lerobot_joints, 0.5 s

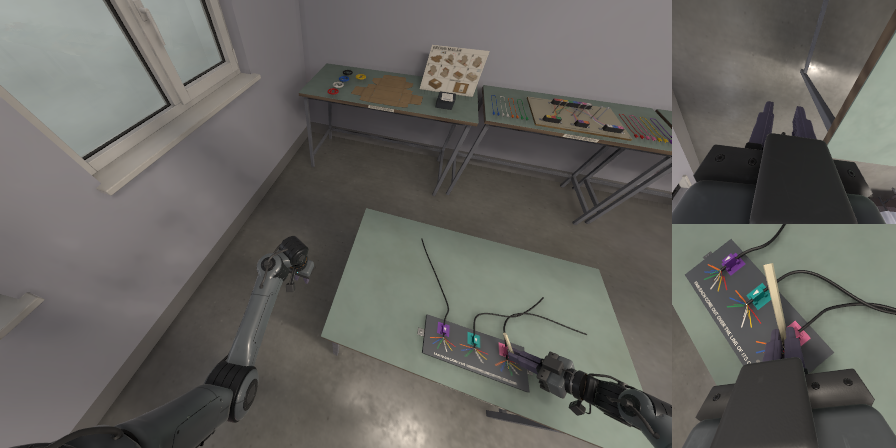R joints 44 60 -81 50 -33 44 28, 488 -483 51, 35 61 -71, 86 -50 -1, 8. L joints 13 -2 11 84 -35 -98 26, 498 252 67, 0 0 -100, 1 -100 0, 30. Torso joints 543. Base. Camera 229 24 866, 55 19 -81, 33 -94 0
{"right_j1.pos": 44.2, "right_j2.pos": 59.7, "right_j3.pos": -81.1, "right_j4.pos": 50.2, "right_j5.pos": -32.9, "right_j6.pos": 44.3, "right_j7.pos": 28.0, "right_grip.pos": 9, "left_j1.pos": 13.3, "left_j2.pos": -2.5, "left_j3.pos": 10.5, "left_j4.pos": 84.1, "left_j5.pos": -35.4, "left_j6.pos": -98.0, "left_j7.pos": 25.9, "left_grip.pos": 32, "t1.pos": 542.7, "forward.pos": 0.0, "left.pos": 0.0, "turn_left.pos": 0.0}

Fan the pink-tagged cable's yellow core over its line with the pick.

{"right_j1.pos": 28.1, "right_j2.pos": 68.6, "right_j3.pos": -67.5, "right_j4.pos": 70.4, "right_j5.pos": -16.5, "right_j6.pos": 25.7, "right_j7.pos": 49.0, "right_grip.pos": 0, "left_j1.pos": 13.4, "left_j2.pos": -2.4, "left_j3.pos": 10.5, "left_j4.pos": 84.0, "left_j5.pos": -35.4, "left_j6.pos": -98.0, "left_j7.pos": 25.9, "left_grip.pos": 32, "t1.pos": 542.9, "forward.pos": 0.0, "left.pos": 0.0, "turn_left.pos": 0.0}
